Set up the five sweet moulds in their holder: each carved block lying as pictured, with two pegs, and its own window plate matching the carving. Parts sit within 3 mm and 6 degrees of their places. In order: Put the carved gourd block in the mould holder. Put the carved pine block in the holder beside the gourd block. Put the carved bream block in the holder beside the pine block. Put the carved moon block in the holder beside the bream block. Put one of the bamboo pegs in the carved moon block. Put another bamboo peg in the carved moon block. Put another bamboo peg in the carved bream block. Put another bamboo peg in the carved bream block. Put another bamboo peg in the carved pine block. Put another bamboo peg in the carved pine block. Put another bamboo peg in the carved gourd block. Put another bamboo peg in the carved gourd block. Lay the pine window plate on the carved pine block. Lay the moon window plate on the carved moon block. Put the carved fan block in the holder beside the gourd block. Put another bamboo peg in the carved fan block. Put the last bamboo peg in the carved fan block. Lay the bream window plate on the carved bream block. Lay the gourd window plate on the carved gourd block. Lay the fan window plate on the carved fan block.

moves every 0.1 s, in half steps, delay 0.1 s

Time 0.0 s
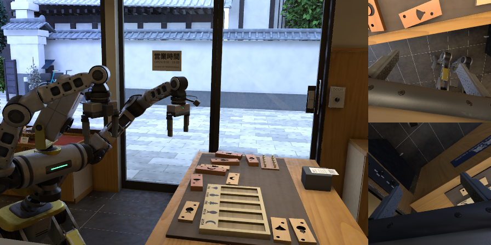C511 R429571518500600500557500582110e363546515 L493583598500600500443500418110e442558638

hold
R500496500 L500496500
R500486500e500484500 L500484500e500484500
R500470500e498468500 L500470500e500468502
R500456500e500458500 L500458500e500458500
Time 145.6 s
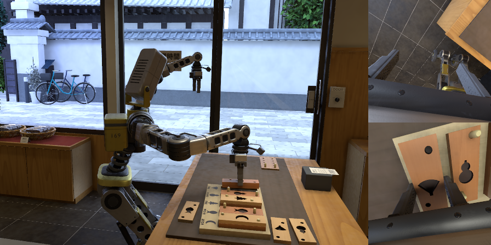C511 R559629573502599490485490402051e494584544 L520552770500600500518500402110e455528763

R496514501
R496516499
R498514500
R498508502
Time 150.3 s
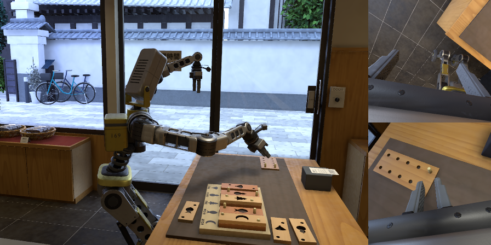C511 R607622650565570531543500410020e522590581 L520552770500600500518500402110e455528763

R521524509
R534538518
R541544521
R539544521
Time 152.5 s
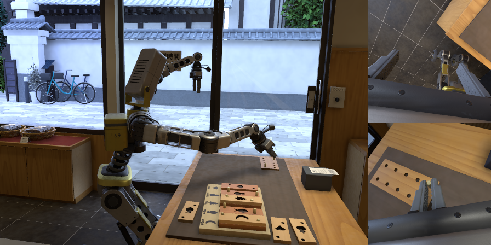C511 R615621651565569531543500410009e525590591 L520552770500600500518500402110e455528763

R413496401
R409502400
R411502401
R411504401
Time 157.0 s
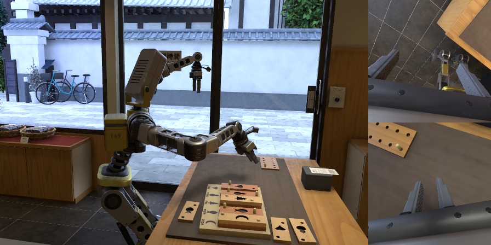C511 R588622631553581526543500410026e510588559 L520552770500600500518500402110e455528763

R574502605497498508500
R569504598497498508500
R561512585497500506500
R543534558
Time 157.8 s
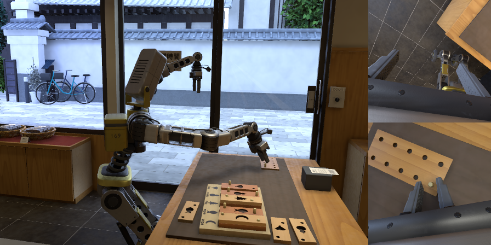C511 R608633659547585522543500410026e526589601 L520552770500600500518500402110e455528763

R500524500
hold
R500504500
hold
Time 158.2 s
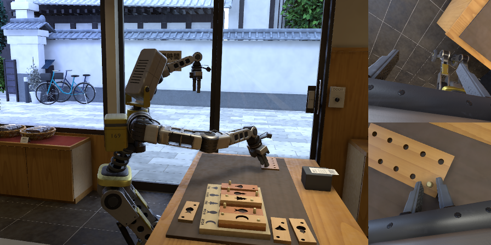C511 R608637659547585523543500410026e526592600 L520552770500600500518500402110e455528763

hold
R500500500500500500474
hold
hold
hold
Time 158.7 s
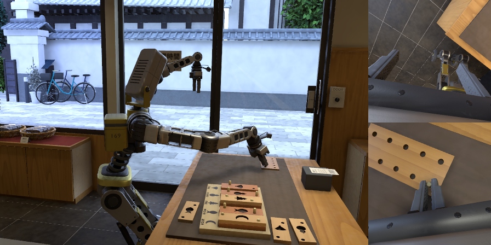C511 R608637659547585523543500410009e526592600 L520552770500600500518500402110e455528763

R500494500
R500474500
R499450494
R491428478
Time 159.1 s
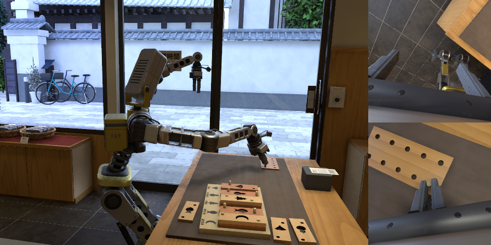C511 R608634659547585523543500410009e526591600 L520552770500600500518500402110e455528763

R479422454
R462446419
R451478391
R447496378
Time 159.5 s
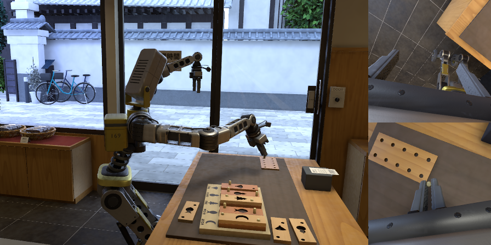C511 R602620646548585522543500410009e525585588 L520552770500600500518500402110e455528763

R445502378
R444504380
R444504380
R444504380
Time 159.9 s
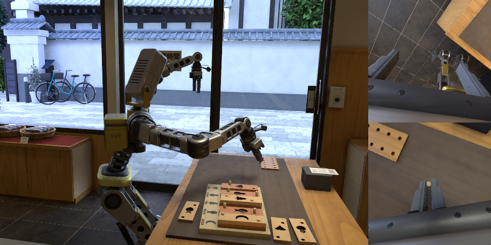C511 R590619620548585523543500410009e513587563 L520552770500600500518500402110e455528763

R445504378
R447502378
R448502382
R449502388
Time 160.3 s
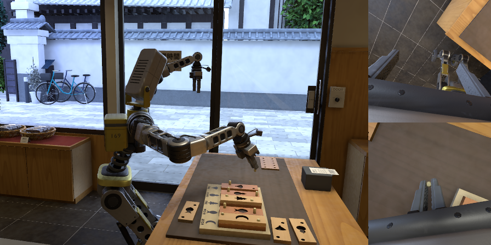C511 R578620594548585523543500410009e495586545 L520552770500600500518500402110e455528763

R455500404
R467500428
R481502456
R493502481
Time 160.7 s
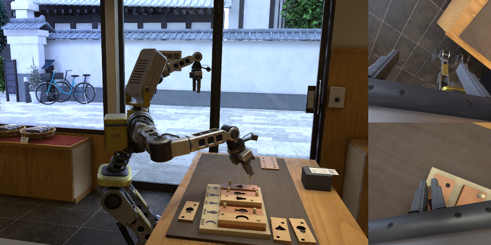C511 R570620576548585523543500410009e478583536 L520552770500600500518500402110e455528763

R499500494
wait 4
R500500502
hold
hold
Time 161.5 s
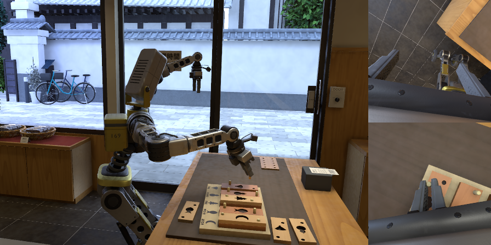C511 R569620574547585523543500410009e476582535 L520552770500600500518500402110e455528763

R509504479
R518512462
R518524466
R509536479
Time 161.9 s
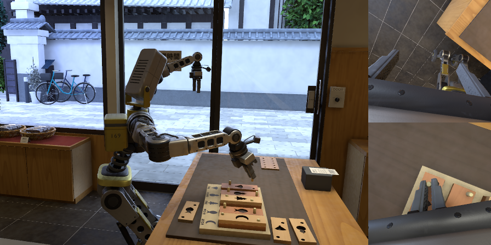C511 R571622569547585523543500410009e477582535 L520552770500600500518500402110e455528763

R504536490
R500528498
R500524500
R500522500
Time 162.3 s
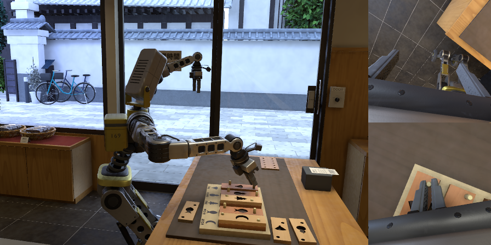C511 R572628568547585523543500410009e477583535 L520552770500600500518500402110e455528763

R500514500
hold
hold
R500502500500500500511
hold
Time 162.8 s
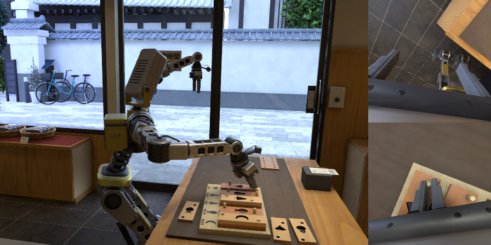C511 R572631568548585523543500410009e477584535 L520552770500600500518500402110e455528763

hold
hold
R500488500
R498468500
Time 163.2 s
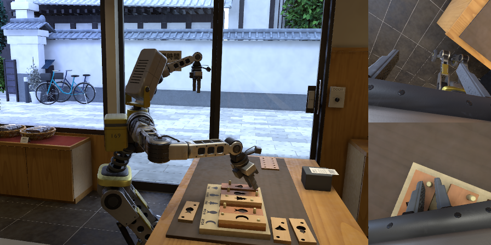C511 R572631568548585523543500410020e477584535 L520552770500600500518500402110e455528763

R474458486497490506500
R433466465492474513500
R399480445487462520500
R383492436484456522500
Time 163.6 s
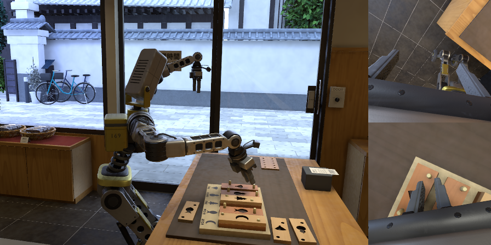C511 R566624564542588524550500414020e473581534 L520552770500600500518500402110e455528763

R375500431482452523540e429480487
R374504429480450521540e426484492
R374504429476452521534e426484496
R374504427475452518500e421478501
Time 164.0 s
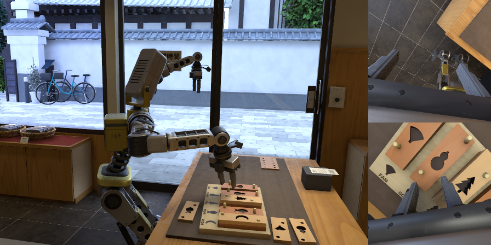C511 R540623550520595522577499436058e457577532 L520552770500600500518500402110e455528763

R380502428475454516500e422480506
R386502429476456512500
R406500440478462509500
R434500459485474508500
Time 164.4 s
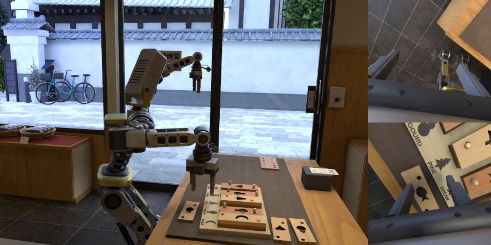C511 R517624537505599510592500461062e440572533 L520552770500600500518500402110e455528763

R463502478491486505500
R485502490496494501500
hold
hold
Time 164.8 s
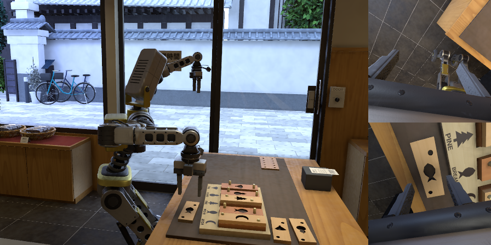C511 R504624529500600500597500478062e432570535 L520552770500600500518500402110e455528763

R502518500
R500540500
R500560500e507510497
R500570498
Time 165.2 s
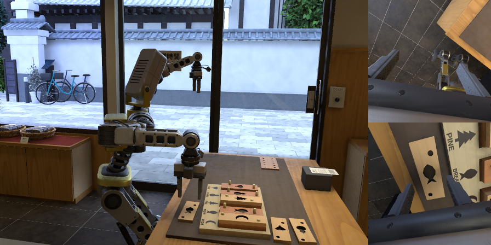C511 R504628529500600500597500478062e433570535 L520552770500600500518500402110e455528763

R502560498500500500500
R500542500
R500520500
hold
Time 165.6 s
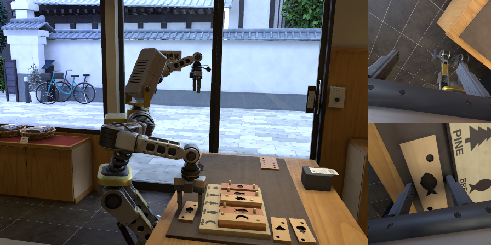C511 R505640529500600500597500478062e434571534 L520552770500600500518500402110e455528763

R500500500
hold
R500500500500500500460
R500500500500500500460
R500500500500500500460
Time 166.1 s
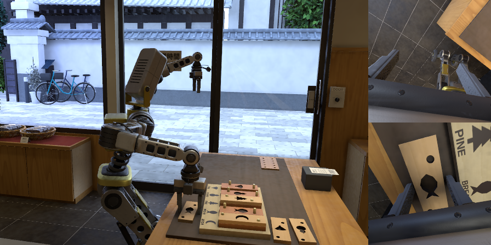C511 R505641529500600500597500478060e434571534 L520552770500600500518500402110e455528763

R500500500500500500490
R500496500500500500490
R500480500500500500490
R502458498500502500500
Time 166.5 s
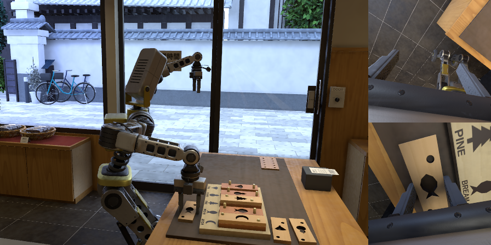C511 R505640529500600500597500478051e434571534 L520552770500600500518500402110e455528763

R511432498500510500500
R525418494500524500500e519506495
R547438487500544500500
R566472482500562500500
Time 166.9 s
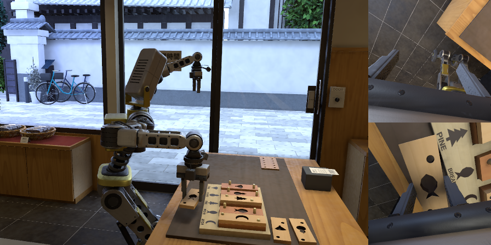C511 R508626528500600500594500465051e435571534 L520552770500600500518500402110e455528763

R576494482500572502500
R578500482500572500500
R576500480498572500500
R574500480498572500500
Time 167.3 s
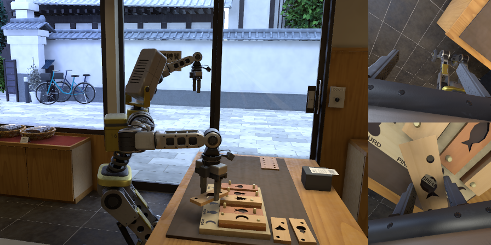C511 R524624524500600501564501423051e451574532 L520552770500600500518500402110e455528763

R574502480498572500500
R574502480498572498500
R570500481498568498500
R563498484500560500500
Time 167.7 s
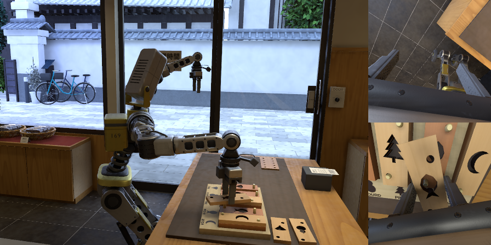C511 R540624519500600501515501401051e468579533 L520552770500600500518500402110e455528763

R549498488500546500500
R532500493498530500500
R515500496498514500500
hold
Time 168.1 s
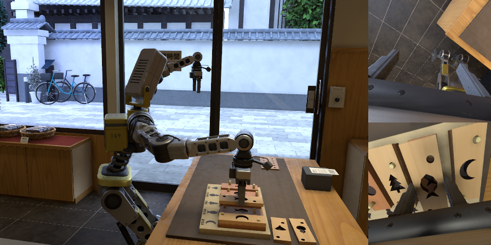C511 R549624517500600501485500401051e481583537 L520552770500600500518500402110e455528763

hold
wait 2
R500506498500500498500
R500512498500502498500
R500516498
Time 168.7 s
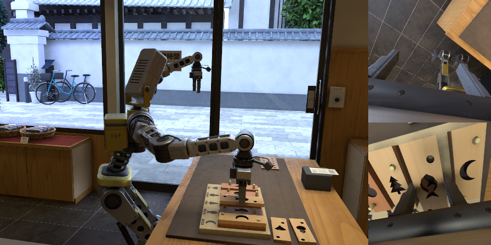C511 R550625517500600501485501401051e482583537 L520552770500600500518500402110e455528763

R500518500
R502520500
R500520500
R500520500
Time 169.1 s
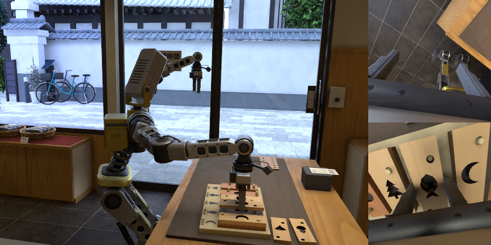C511 R550629516501600501484501401051e481584537 L520552770500600500518500402110e455528763

R500518500
hold
hold
hold
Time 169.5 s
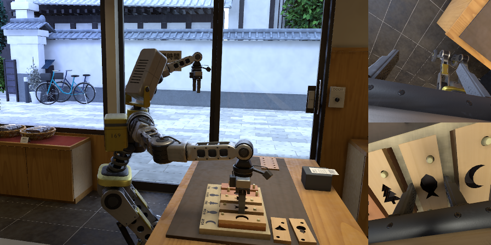C511 R550632517501600500484501401051e480584537 L520552770500600500518500402110e455528763

R500502500500500500510
hold
R500500500
hold
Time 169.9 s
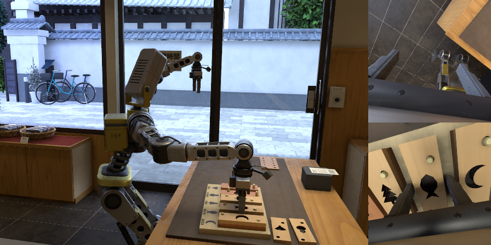C511 R550632517501600500484500401061e480584537 L520552770500600500518500402110e455528763

R500488500
R498468498
R478456486500496502500
R439458464499492504500
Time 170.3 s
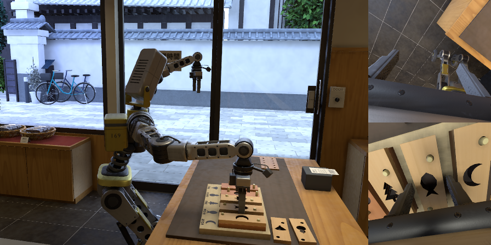C511 R549629516501600500484501401061e481584537 L520552770500600500518500402110e455528763

R406470444501488506500
R387482435501484508500
R383490433500484510500e420476483
R381492432500484510500e425480490
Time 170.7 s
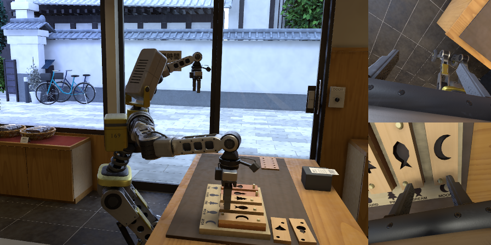C511 R535623508497600500491500400061e468579533 L520552770500600500518500402110e455528763

R381492432501484508500
R381490432501484508500
R382490430498484510500
R384490431498484510500e451486504
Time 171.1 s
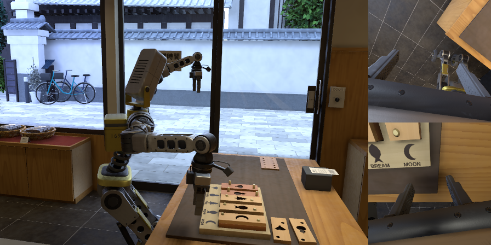C511 R506620492490600500505500400061e452574532 L520552770500600500518500402110e455528763

R384490431499484508500e457488505
R382492430499484508500e465490504
R385492433498484510500e477492504
R392492438498484510500e488494502
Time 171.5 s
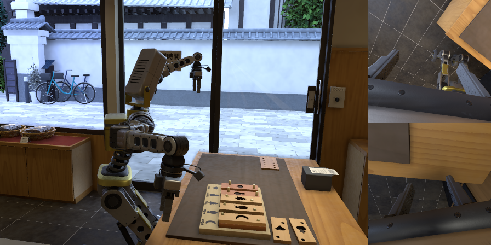C511 R480618477484599497517500401061e442571533 L520552770500600500518500402110e455528763

R411492447497486508500
R435494461497490504500
R465496478499494504500
R487498492500498502500
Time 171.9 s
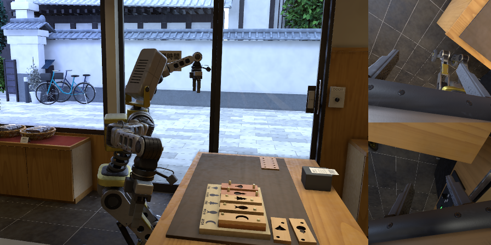C511 R461617466480598495526500403061e440570533 L520552770500600500518500402110e455528763

hold
hold
hold
B500500503
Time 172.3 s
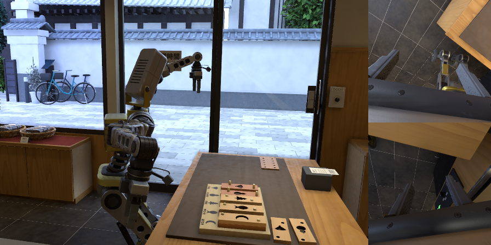C511 R459617465479598494527500404061e441570533 L520552770500600500518500402110e455528763

B500500510
B500500522
R502500500 L500500502 B500500534
R504500501 L498500502 B501500544
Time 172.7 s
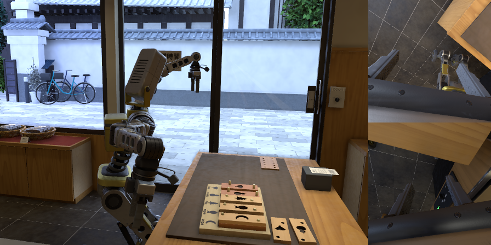C511 R465617465479598494530500405061e445570533 L516552773500600500521500402110e452528764

L498500502 B501500553
R502500500 B501500561
R502500500 B500500568
L498500502 B500500574
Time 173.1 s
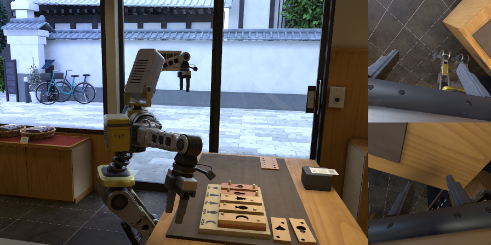C511 R495617473481598491544500410061e465570537 L498552785500600500536500407110e435528766

B501500578
B501500579
B501500578
R500500500 B501500577
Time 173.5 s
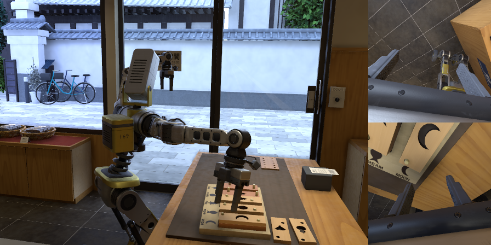C511 R531617490483598487561500421061e492570548 L471552796500600500554500416110e411528764

B501500574
B500500568
B500500561
R498500498 L500500498 B500500553
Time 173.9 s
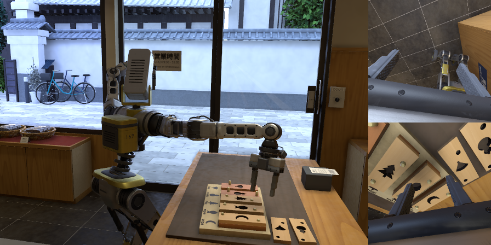C511 R571617521486598483579500439061e515570565 L436552802500600500573500432110e388528757

B501500544
R498500498 L502500500 B501500534
B500500523
R498502498 L502500500 B500500511
